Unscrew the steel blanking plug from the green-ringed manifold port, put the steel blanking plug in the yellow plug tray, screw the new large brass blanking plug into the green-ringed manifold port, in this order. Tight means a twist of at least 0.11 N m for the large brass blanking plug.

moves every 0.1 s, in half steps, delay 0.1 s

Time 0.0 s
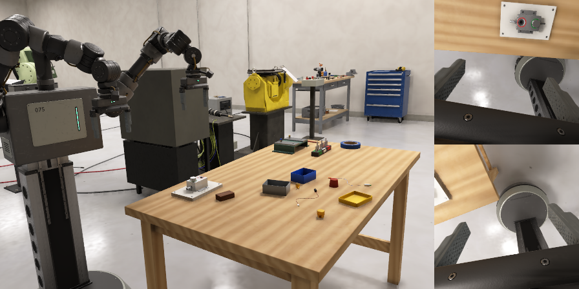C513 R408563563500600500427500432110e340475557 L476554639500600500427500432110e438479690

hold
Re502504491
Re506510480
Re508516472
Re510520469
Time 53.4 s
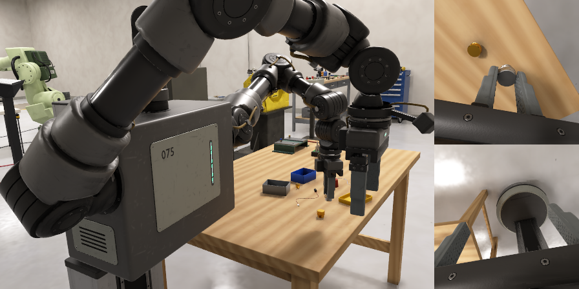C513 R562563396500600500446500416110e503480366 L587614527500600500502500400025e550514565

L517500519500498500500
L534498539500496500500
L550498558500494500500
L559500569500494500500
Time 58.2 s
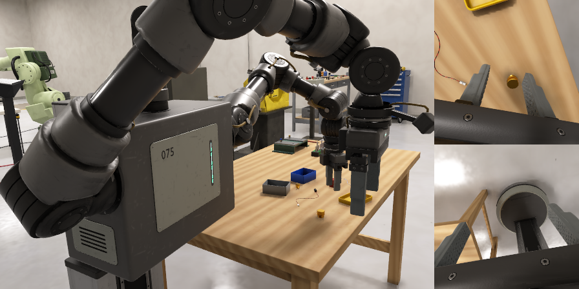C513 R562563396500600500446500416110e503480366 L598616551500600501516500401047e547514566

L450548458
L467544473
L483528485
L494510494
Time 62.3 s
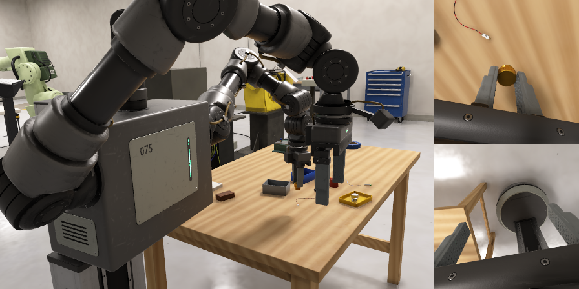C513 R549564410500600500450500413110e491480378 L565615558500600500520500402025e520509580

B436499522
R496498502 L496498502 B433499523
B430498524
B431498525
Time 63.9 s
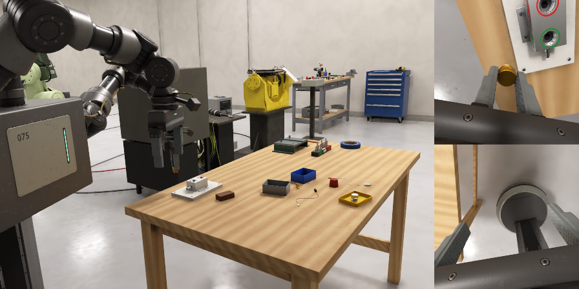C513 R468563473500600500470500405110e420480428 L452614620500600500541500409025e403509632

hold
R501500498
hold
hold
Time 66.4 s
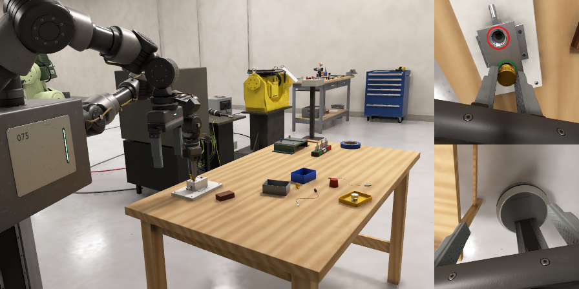C513 R468563473500600500471500404110e420480428 L471621613500600500543500410025e420526634

L500508500500504500500
L500504500500542500500
L500504500501586498500
L500504500500608500500
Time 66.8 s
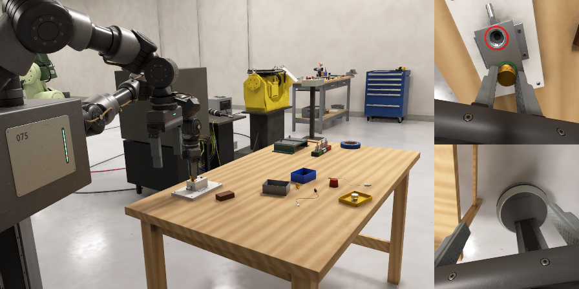C513 R468563473500600500471500404110e420480428 L471623612500600500533500406025e421527634

L500504500500612500500
L500504500500612500500
L501504498500610500500
L500504500500610500500
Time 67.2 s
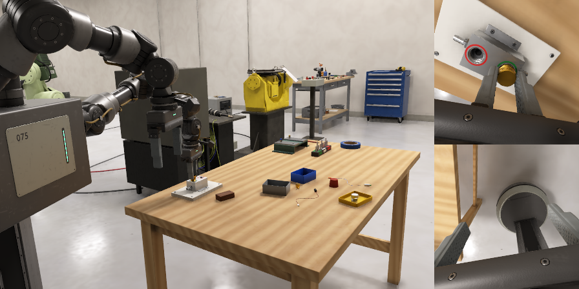C513 R468563473500600500471500404110e420480428 L471623612500600500454500411025e421525633

L500504500500612500500
L500504500501612498500
L500504500501612498500e507482492
L500504500501610498500
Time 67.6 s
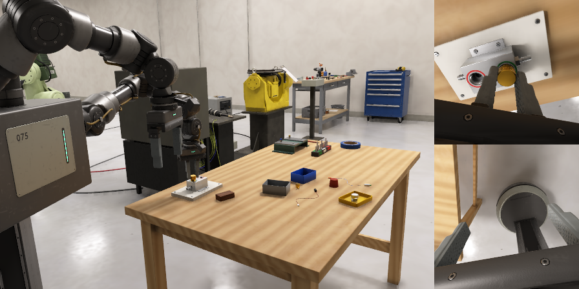C513 R468563473500600500471500404110e420480428 L471623612500600500404500473025e422522632

L500504500501612498500
L500504500501612498500
L500504500501614498500
L500504500501612498500
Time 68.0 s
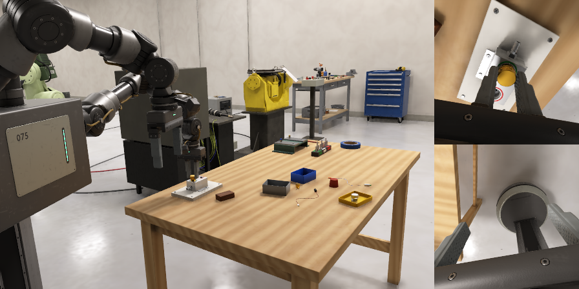C513 R468563473500600500471500404110e420480428 L471623612500600500410500543025e423519631

L500504500501612498500
L500504500500612500500
L500504500500612500500
L500504500500612500500e510482489
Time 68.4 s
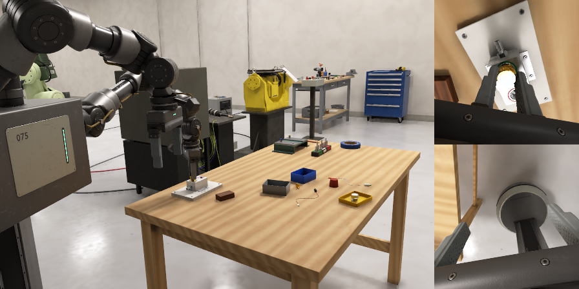C513 R468563473500600500471500404110e420480428 L471623612500600500479500598025e425516629

L500504500500610500500
L500504500500612500500
L500504500500612500500
L500504500500612500500
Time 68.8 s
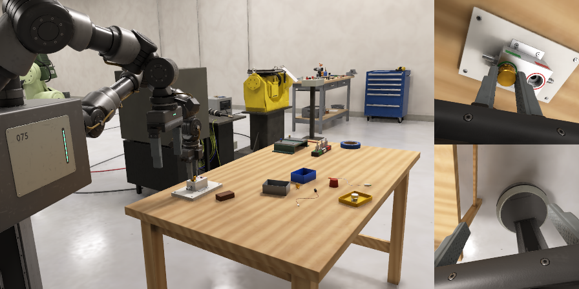C513 R468563473500600500471500404110e420480428 L471623612500600500557500582025e427512627

L500504500500612500500
L500504500501614498500
L500504500501606498500e514482483
L500504500500566500500
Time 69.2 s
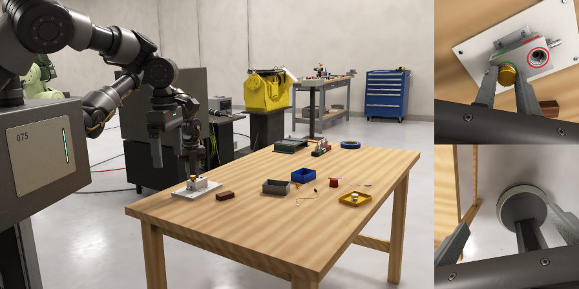C513 R468563473500600500471500404110e419480428 L471623612500600500597500524025e429509624

hold
L500502500500504500500
hold
L500504500500500500510
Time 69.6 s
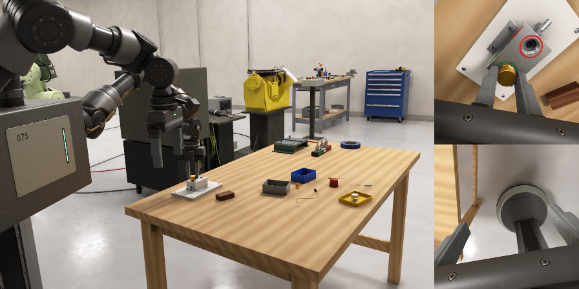C513 R468563473500600500471500404110e419480428 L471623612500600500599500484025e430507622

hold
hold
hold
L500500500500494500500
L500498500500456500500
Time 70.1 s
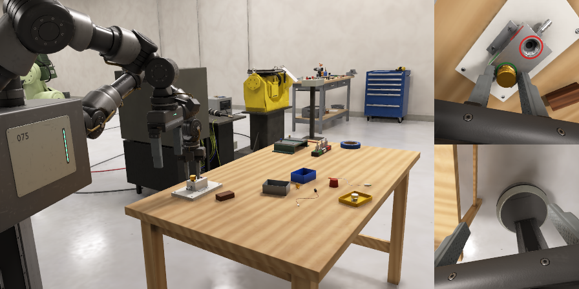C513 R468563473500600500471500404110e419480428 L471624613500600500599500484035e430507622

L500498500500416500500
L500500500500394500500
L500500500500392500500
L501500498500392500500
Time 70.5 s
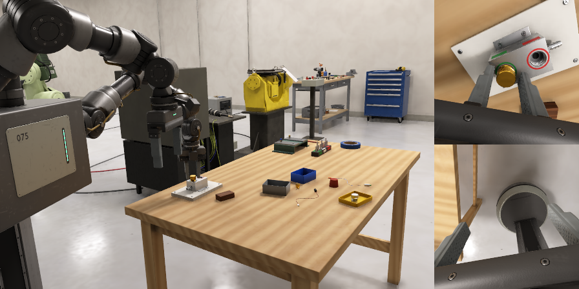C513 R468563473500600500471500404110e419480428 L471623613500600500594500535035e428509625

L499498497500390500500
L498498499500390500500
L498500499500392500500
L500500500500392500500
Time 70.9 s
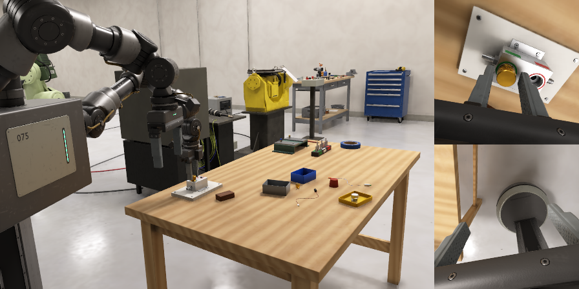C513 R468563473500600500471500404110e419480428 L471623612500600500539500592035e426513627

L501500498500394500500
L500500500499392502500
L500500500499392502500
L500500500500392500500e496510505
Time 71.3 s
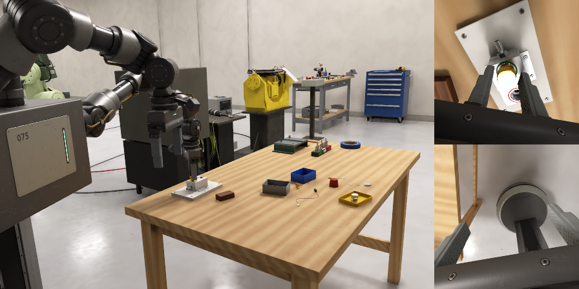C513 R468563473500600500471500404110e419480428 L471623613500600500460500592035e424517630

L500500500500392500500
L498500499500390500500
L498500499500390500500
L500498500500392500500
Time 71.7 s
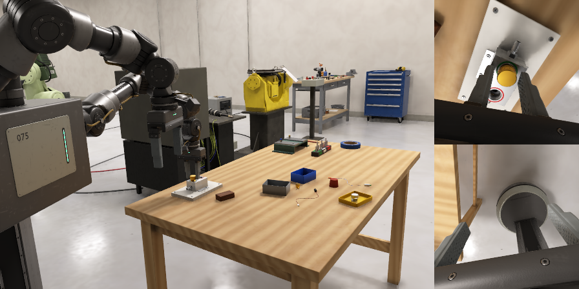C513 R468563473500600500471500404110e419480428 L471623613500600500406500535035e423520631

L500498500499392502500
L501500498499392502500
L501500498500392500500
L500500500500392500500
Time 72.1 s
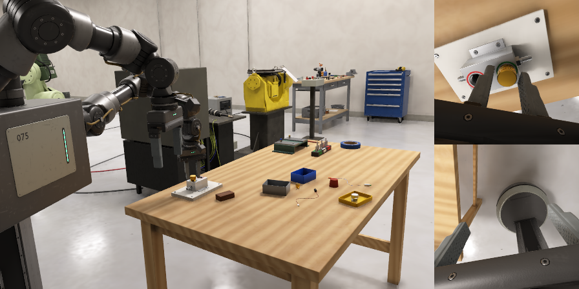C513 R468563473500600500471500404110e419480428 L471623612500600500410500456035e422523633

L498500499500392500500
L498500499500392500500
L500498500500392500500
L500498500499392502500
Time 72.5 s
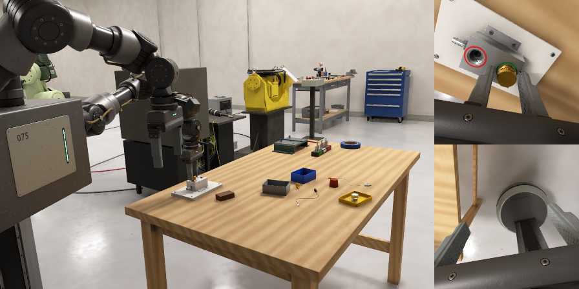C513 R468563473500600500471500404110e419480428 L471623612500600500470500405035e421526634

L500500500500400500500
L500500500500438500500
L499500497500476500500
hold
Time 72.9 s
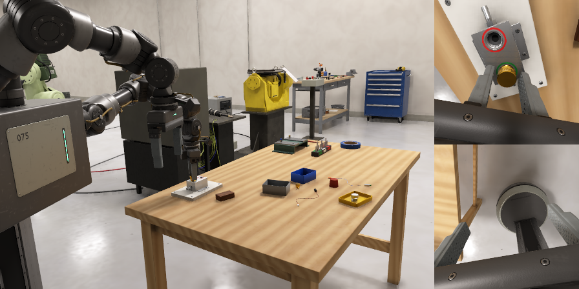C513 R468563473500600500471500404110e419480428 L471623613500600500535500406035e420528634

L500500500500500500465
hold
hold
hold
